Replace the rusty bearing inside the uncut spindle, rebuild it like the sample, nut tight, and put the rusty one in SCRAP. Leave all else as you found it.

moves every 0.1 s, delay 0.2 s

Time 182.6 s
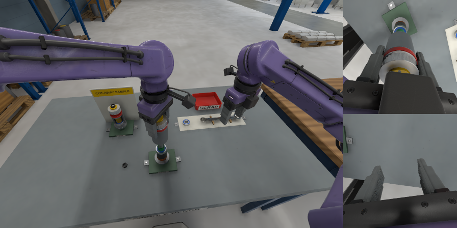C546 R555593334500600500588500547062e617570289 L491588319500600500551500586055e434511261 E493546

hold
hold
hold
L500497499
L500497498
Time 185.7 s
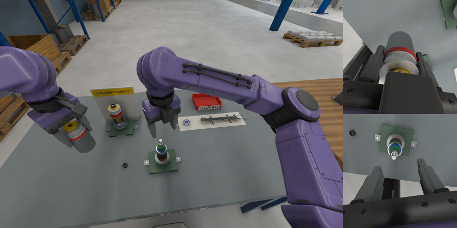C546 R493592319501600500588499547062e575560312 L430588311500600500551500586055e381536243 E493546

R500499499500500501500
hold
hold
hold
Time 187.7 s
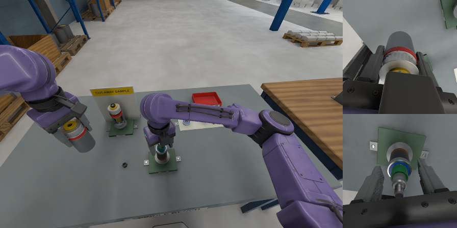C546 R491621318500600500588500547062e574581314 L430588311500600500551500586055e381536243 E493546

R500501500
hold
R500500500500500500460
R500500499500500500460
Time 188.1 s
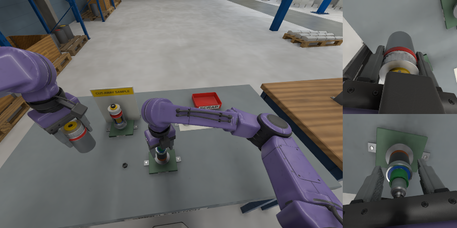C546 R491624319500600500588500547062e574584313 L430588311500600500551500586055e381536243 E493546

R501500499500500500460
R501500499500500500490
R501500499500500500490
R501500499500500500490
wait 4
R501496499
R501492499
R501487499
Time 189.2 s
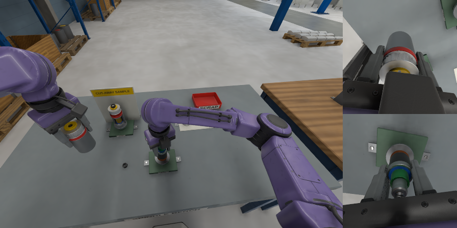C546 R491624318500600500588500547040e574584313 L430588311500600500551500586055e381536243 E493546

R501482499
R501477499
R501474499
R501471499
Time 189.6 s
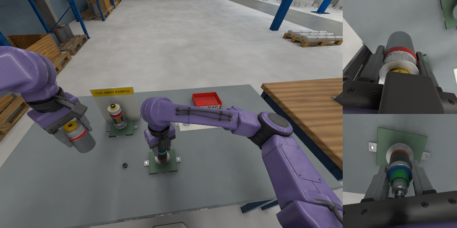C546 R492622318500600499588500547040e574583313 L430588311500600500551500586055e381536242 E493546

R501459499e498479501 Le501499500
R501458499e497479501
R501461499e499479500
R501465499e500475499
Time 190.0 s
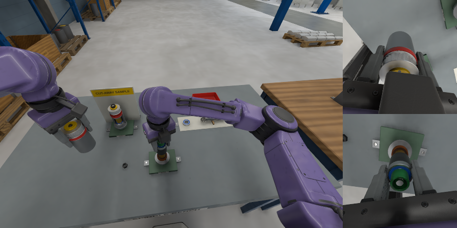C546 R491613318500600500588500547040e574577314 L430588311500600500551500586055e381536243 E493546

R501467499e500475498
R500467500e499477498
R500469499e500477497
R500475499e499483498
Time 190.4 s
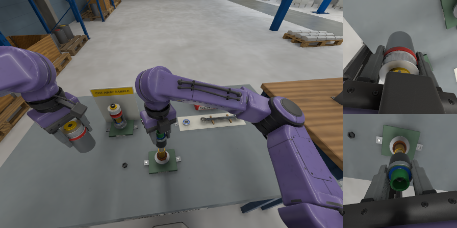C546 R491600318500600500588500547040e572568314 L430588311500600500551500586055e381535243 E493546

R501483499e500488498
R501490500e501494499
Re501496499
hold
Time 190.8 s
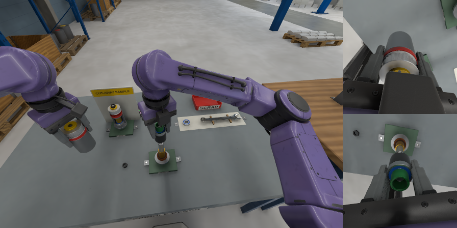C546 R491592318500600500588500547040e572562313 L430588311500600500551500586055e381536243 E493546

hold
R500499499
R501499499
R504499500
R509499501
R517499503
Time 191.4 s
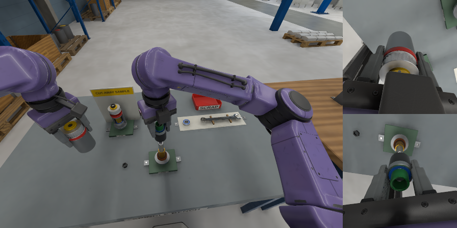C546 R491592319500600500588500547040e572561313 L430588311500600500551500586055e381536243 E493546

R526499505
R538499507
R548499509
R557499511
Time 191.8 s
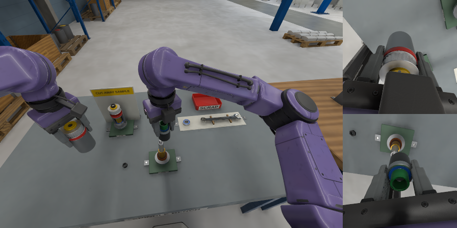C546 R496592320500600500588500547040e576562312 L430588311500600500551500586055e381536243 E493546

R563500513
R567502514e554517476
R567505514e550514473
R561513512e544518473
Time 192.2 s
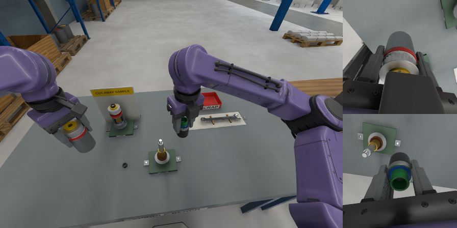C546 R513592323499600500588500547040e592563307 L430588311500600500551500586055e381536243 E493546

R552520511e537517474
R539527508e528522479
R528530506e520522484
R517531503e514525487
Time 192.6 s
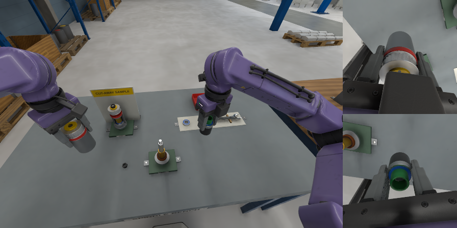C546 R534596328499600500588501547040e608569298 L430588311500600500551500586055e380536243 E493546

R511532501e510519490
R506531500e506517493
R504531500e505520493 Le501499499
R502531500e503518495
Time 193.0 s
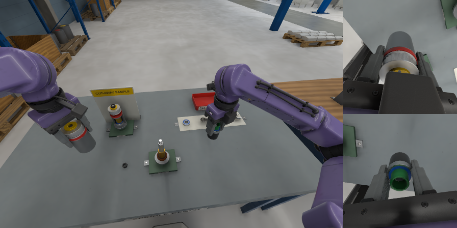C546 R542607330500600500588500547040e613577293 L430588311500600500551500586055e381536243 E493546

R501532500e504520494
R500532500e502518495
R500532499e503518494
R500531499e502517494
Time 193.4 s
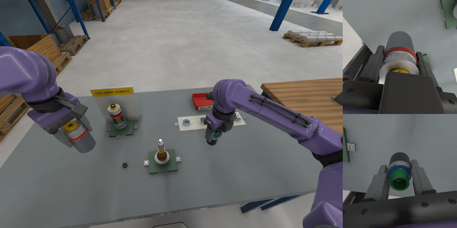C546 R543617330500600500588500547040e615583291 L430588311500600500551500586055e381536243 E493546

R500530499e502516494
R500528499e501514495
R500524499e502512495
R500519499e501509496
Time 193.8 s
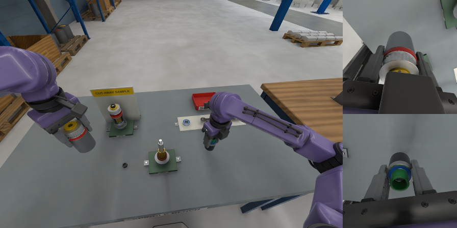C546 R543629330500600500588500547040e615589290 L430588311500600500551500586055e381536243 E493546

R500514499e501506497
R501509499e500505498
R501511499500500500522e501502498
hold
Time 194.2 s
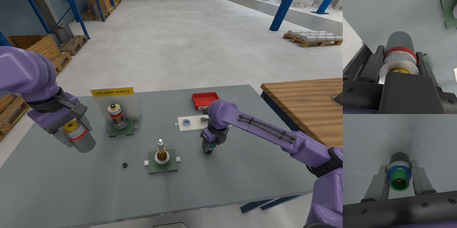C546 R543636330500600500588500547040e615593288 L430588311500600500551500586055e381535243 E493546

R500505500
R500501500
hold
hold
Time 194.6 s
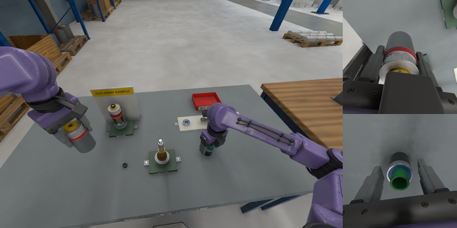C546 R543639330500600500588500547062e615593288 L430588311500600500551500586055e381536243 E493546

R500493499
R500484499
R500468500
R501454500
R500441499e499472509
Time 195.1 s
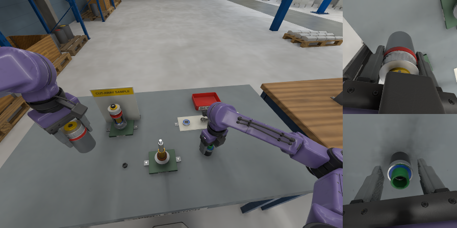C546 R543637330500600500588500547062e615593288 L430588311500600500551500586055e381536243 E493546

R498435498e496470511
R491433497500500500500e489467516
R482435495500500500485e484464520
R467444492e475465524
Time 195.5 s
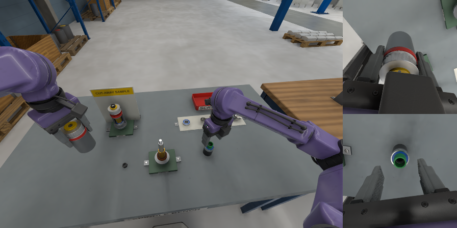C546 R543620330500600500588500547062e615584291 L430588311500600500551500586055e381535243 E493546

R453456489
R441472487
R435485485
R432494484e445487529
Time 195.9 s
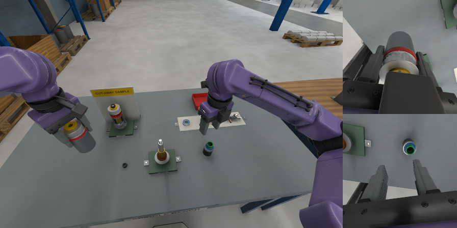C546 R533600328500600500588500547047e607572299 L430588311500600500551500586055e381536243 E493546

R432499484e442493526
R434501485e444495521
R439504486e447496516
R452514488e457507512
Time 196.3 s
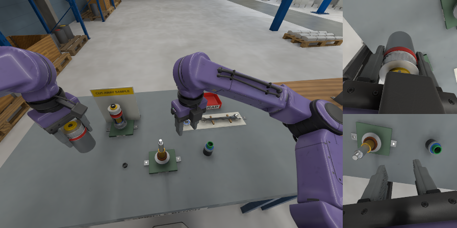C546 R511596323501600500588499547047e590566309 L430588311500600500551500586055e381535243 E493546

R467527492
R483544496
R494555499
R500554499e501541500
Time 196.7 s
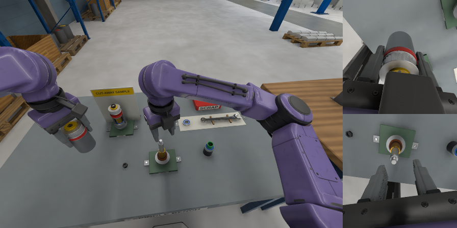C546 R493600319501600500588499547047e574567314 L430588311500600500551500586055e381536243 E493546

R501547499e504539498
R500535499
R500525499
R501515500
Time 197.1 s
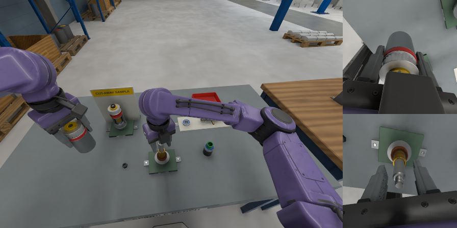C546 R491617318500600500588500547047e573580314 L430588311500600500551500586055e381536243 E493546

hold
hold
R500499499
R500499499500500500460
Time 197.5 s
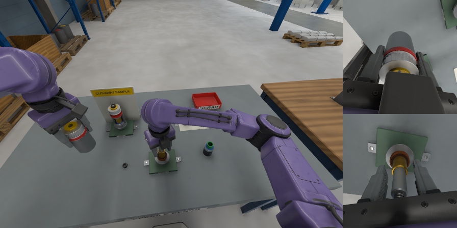C546 R491624319500600500588500547047e574585313 L430588311500600500551500586055e381536243 E493546

R500499499500500500460
R500500500500500500471
R501500500
hold
